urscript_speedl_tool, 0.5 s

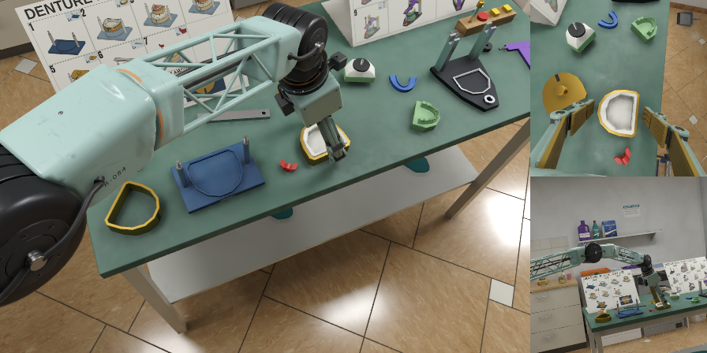R 134 793 558, 26 96 13, 44 0 -90, 117. Camera 832, 1 87 49, 100 -1 0

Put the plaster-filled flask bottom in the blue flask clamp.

speedl(in_tool([-0.001, 0.000, 0.003, 0.00, 0.00, 0.00]), a=5)
rq_move(134)
